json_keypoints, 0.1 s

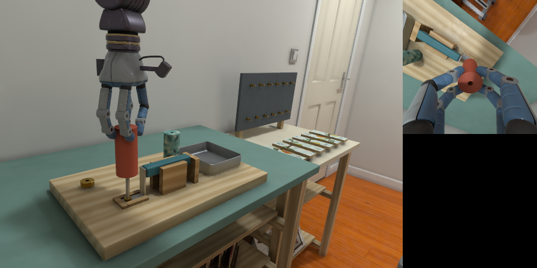R 564 -570 187, 1 2 -100, 82 57 2, 19, tips 19 -16 146, 18 19 146, -18 18 145, -18 -17 145. Base. Camera 809 -100 347, -66 -69 -29, -73 68 6
{"arm": {"points": [563.1, -572.4, 307.4, 547.7, -580.9, 187.1, 579.8, -558.6, 187.7], "thumb": [19.2, -16.5, 145.5], "index": [18.4, 18.6, 145.6], "middle": [-18.4, 17.7, 145.4], "ring": [-18.4, -16.7, 145.1]}, "base": [0.0, 0.0, 0.000]}

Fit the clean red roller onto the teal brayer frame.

{"arm": {"points": [562.5, -571.4, 277.4, 553.3, -575.8, 157.2, 573.1, -562.0, 157.6], "thumb": [18.2, 8.6, 133.4], "index": [19.4, -19.2, 124.2], "middle": [-17.4, -18.2, 125.9], "ring": [-17.4, 18.4, 125.5]}}
